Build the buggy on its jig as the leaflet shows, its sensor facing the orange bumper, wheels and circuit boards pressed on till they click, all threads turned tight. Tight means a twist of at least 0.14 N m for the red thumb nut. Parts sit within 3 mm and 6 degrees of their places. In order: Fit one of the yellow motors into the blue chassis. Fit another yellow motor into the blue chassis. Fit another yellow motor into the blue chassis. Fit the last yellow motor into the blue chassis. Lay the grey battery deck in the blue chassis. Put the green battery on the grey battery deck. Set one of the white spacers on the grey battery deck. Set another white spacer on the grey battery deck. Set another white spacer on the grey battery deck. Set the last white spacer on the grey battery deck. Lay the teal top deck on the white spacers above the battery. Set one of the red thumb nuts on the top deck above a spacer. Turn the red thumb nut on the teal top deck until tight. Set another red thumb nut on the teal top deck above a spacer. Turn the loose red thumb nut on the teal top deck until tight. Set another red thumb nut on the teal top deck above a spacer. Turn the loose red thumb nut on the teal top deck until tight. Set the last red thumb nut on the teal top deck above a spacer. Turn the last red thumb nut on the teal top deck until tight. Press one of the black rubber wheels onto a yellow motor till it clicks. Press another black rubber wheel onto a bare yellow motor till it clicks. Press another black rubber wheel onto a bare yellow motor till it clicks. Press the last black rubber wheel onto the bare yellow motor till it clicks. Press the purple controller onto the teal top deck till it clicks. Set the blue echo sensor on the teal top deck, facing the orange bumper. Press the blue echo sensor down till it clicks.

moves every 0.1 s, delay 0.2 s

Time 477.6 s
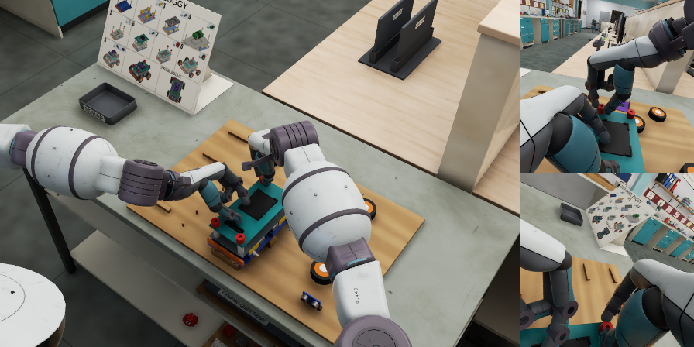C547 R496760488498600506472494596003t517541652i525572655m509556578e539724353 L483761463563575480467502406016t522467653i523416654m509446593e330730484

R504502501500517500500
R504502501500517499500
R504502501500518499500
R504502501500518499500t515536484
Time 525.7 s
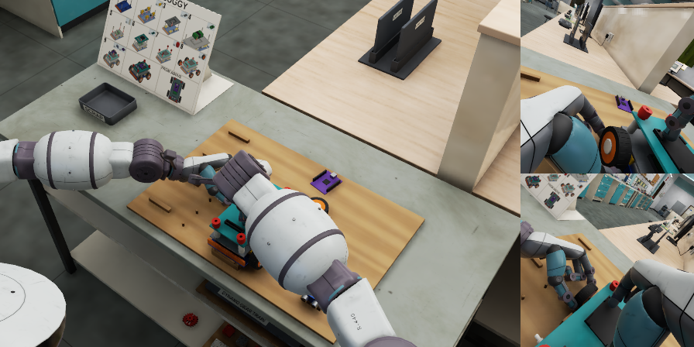C547 R490761466501600503530497595045t521514653i520604654m509554591e543717341 L485781490569551448440498420030t522477653i522408654m509444579e318747480

hold
L503502500
L505502499
L507502497
L508503496
L508503495
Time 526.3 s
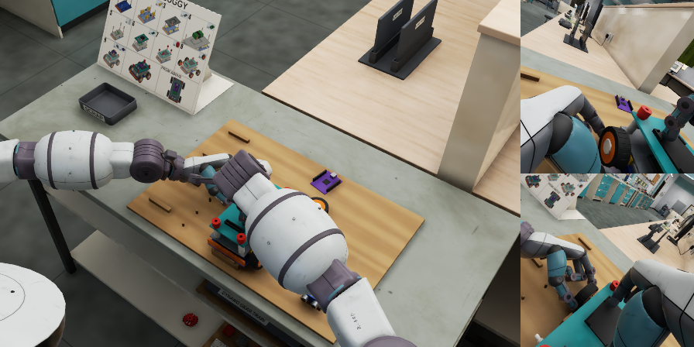C547 R490761466501600503530497595045t521514653i520604654m509554591e543717341 L485781490569551448441498420030t520477653i522408654m509444579e319747480

L508503495
L508502495
L509502495
L509503495t505470493
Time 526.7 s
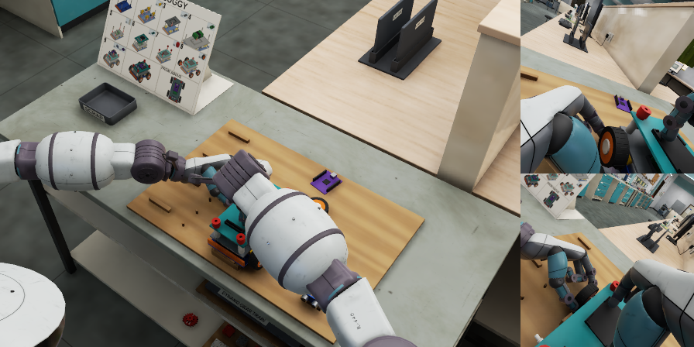C547 R490761466501600503531497595046t521513653i520604654m509554591e543717341 L486781489569551448441498419030t519476653i522408654m509444579e319747481

L509503494
hold
L507499496500500500500
Lt506478495i503523494
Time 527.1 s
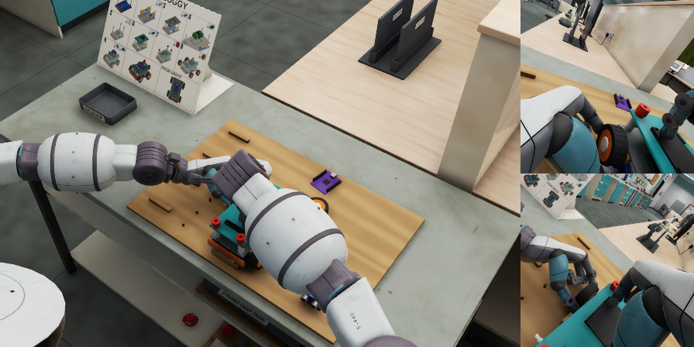C547 R490761466501600503531497595046t522513653i520603654m509554591e543717341 L487783488568551448441497419024t517472652i522411654m509444579e321748481

L505497498t506480496i503521495
Lt507482497i503520496
Lt505488498i502513498
Lt501497500i500503500
Lt500500499i500500499
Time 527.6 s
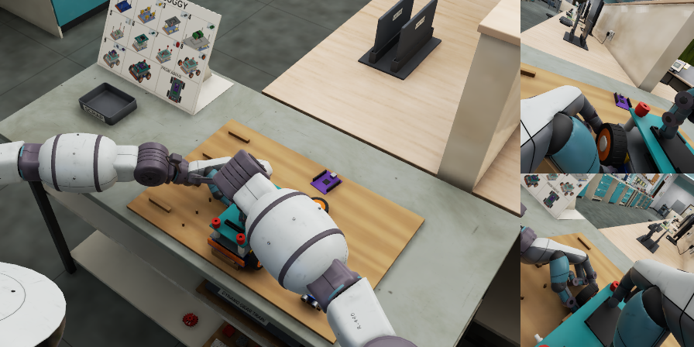C547 R490761466501600503531497595046t522513653i520603654m509554591e543717341 L487783488569551448441497419025t517473652i522411654m509444579e321748481

Lt500501500i500500499
Li500500499
Lt501501500
Lt502503500i500497500
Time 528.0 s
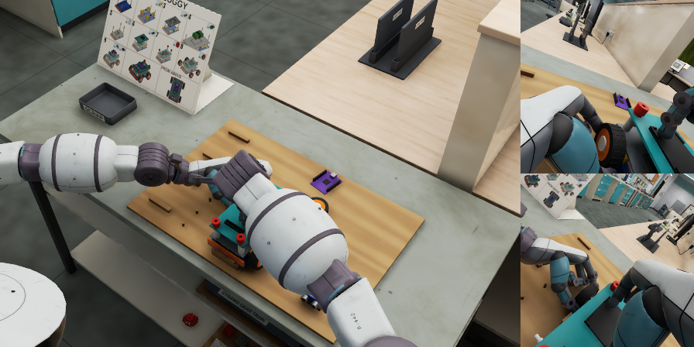C547 R490761466501600503531497595046t522513653i520604654m509554591e543717341 L488782487569551448441497419028t515474652i522409653m509444579e321748481

Lt504509501i500492501m500501505
Lt506515501i499485501m500500507
Lt508519501i500481501m500500507
Lt510518501i500486500m500500507
Lt511518501i500498500m499501506
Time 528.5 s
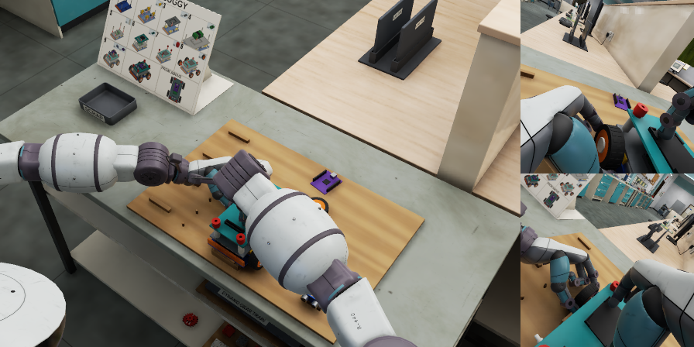C547 R490761466501600503531497595046t522513653i520604654m509554591e543717341 L488782488569551448441497419036t515480652i521401654m509445583e321748481

Lt512518500i500504500m499501506
Lt513519500i500506500
Lt513519500i500503500m500500502
Lt513520500
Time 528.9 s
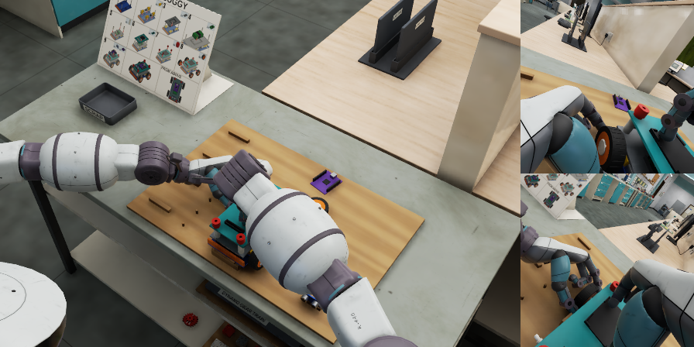C547 R490761466501600503531497595046t522512653i520603654m509554591e543717341 L488782488569551448441498419045t517484653i521391654m508446591e321748481

Lt514521499
Lt514522499
Lt514522498
L502497494t514523498
L502495494t515523498
L503490493t515524498
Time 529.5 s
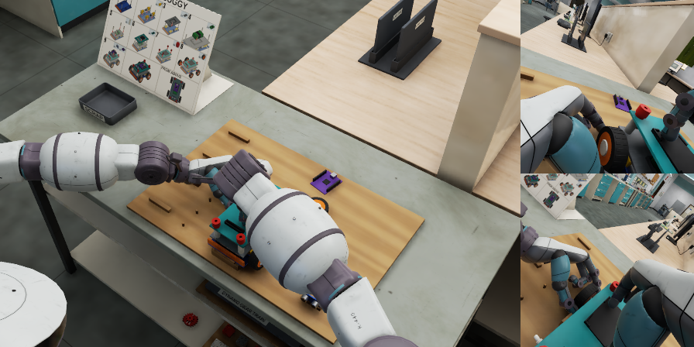C547 R490761466501600503531497595046t522512653i520603654m509554591e543717341 L488782489569551448441499420045t520486653i521394654m508446593e321748481

L502483493t515524497
L502476493t517525497
L501471494t519525497
R499515498 L500468495t524525498e499485501
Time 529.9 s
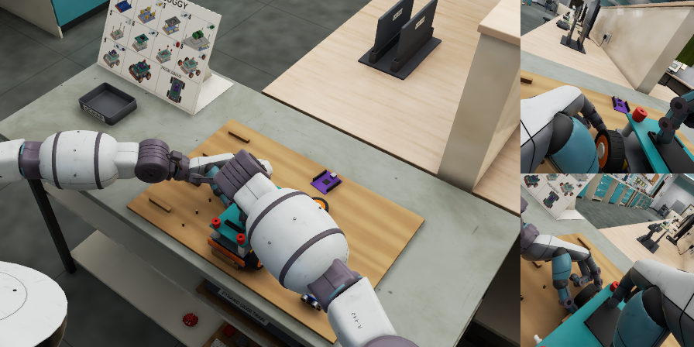C547 R490761466501600503531497595046t522511653i521602653m509554591e543717341 L488780489568552449440499420046t513486653i521394654m508446593e321747481

R499515498 L499470495
Ri501501501 L501488496t511501499
L502498501t497488501
R501516501 L502498502t498485501
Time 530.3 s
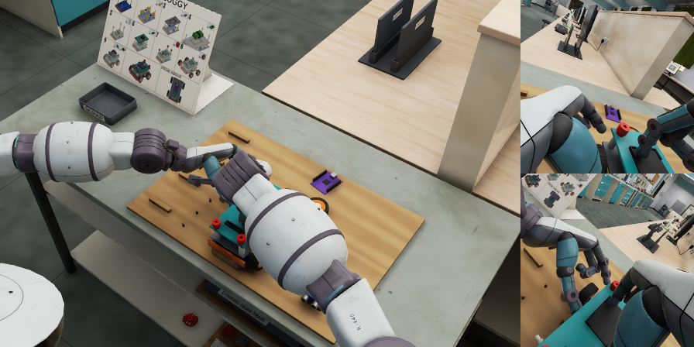C547 R490761465501600503531497595047t521512653i520605654m509554591e543717341 L488770487569551449440499420068t527508652i521394654m508446593e320743481

Lt499484501
Lt501487500
L501501502t501490500
R501512501 L501494502t501493500
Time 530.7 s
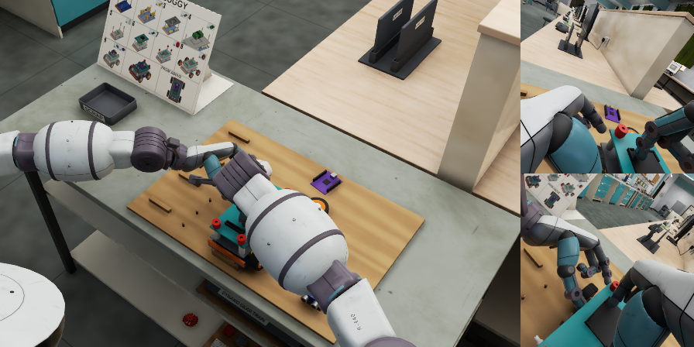C547 R490761466501600503530497595047t521511653i520604654m509554591e543717341 L488769487569551448441498420053t522493652i521394654m508446593e321743481

R501505501 L500486502t501495501
R501494500 L495480501502502501500t503497501
R502484496i501501500m500500502 L487477498505505503500
R505477487498497500500i500502500e502488489 L473475495510508506500t506500501
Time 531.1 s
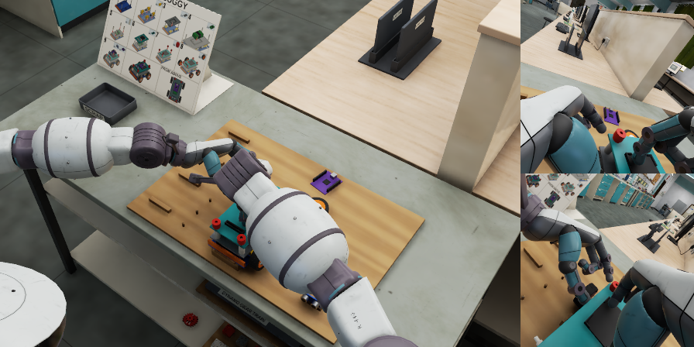C547 R490760466501600502530498595047t521512653i521603654m509554591e543717341 L488765487568551448441498420045t517486652i521394654m508446593e320742481

R509476476499495500500i500501500e506490477 L461477492515512509500t500504500
R514479464499493501500e510493463 L451478490519516511500t498505500
R519483455498492501500 L446477489522518513500
R522484450499491501500 L443476489523519513500e469480488
